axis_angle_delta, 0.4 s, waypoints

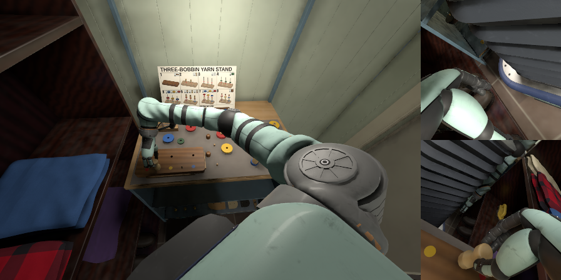R 447 -52 927, 0 0 -100, -70 71 0, 18, tips 12 22 104, 18 53 105, 4 53 105. L 39 247 466, -25 13 -96, -85 44 28, 81, tips 13 10 103, 18 -89 104, 3 -90 105. Base. Head -36 48. Camera 87 -46 1435, 50 -39 -77, -58 -81 4

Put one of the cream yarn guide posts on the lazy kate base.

right position: -0.1 0.0 -1.0; gripper: 0.3; thumb: 0.1 1.4 -0.4; index: -0.1 -0.9 -0.3; middle: 0.0 -0.5 -0.2
left position: 0.0 0.0 0.0; thumb: 0.0 0.0 0.0
base: 0.0 0.0 0.0
